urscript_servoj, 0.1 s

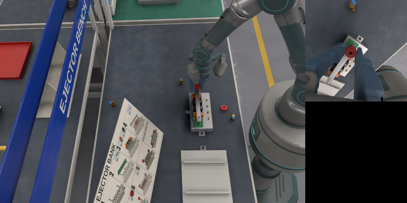R joints 16 27 127 0 26 -133, 437 -115 110, 0 0 -100, -89 -46 0, 28. Torso joints 269. Base. Camera 442 728 1227, 15 -54 -83, -98 -18 -6
servoj([0.2747, 0.4705, 2.2155, -0.0067, 0.4540, -2.3142])
rq_move(175)
set_torso([0.269])
set_base([0.000, 0.000, 0.0000])

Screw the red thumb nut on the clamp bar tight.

servoj([0.2716, 0.4647, 2.2241, 0.0064, 0.4462, -2.1135])
rq_move(205)
